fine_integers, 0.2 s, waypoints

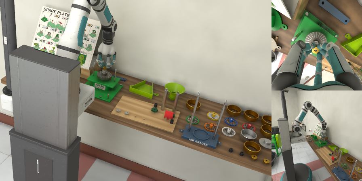R 543 4 148, 0 0 -100, -35 -94 0, 19, tips 0 -20 147, 15 -5 146, 13 10 147, 0 16 145, -17 -14 148. Base. Camera -1105 -656 1119, 82 23 -53, 34 -93 13
54273,353,14802,30895,-5599,52,1885,0,-1979,14674,1498,-544,14650,1257,994,14710,-21,1646,14455,-1651,-1382,14799,0,0,0

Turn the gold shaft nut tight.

53887,370,14102,29560,-10626,-96,248,0,-1311,14393,498,-244,14150,157,-6,14110,-421,746,14255,-751,-282,14099,22,18,-2
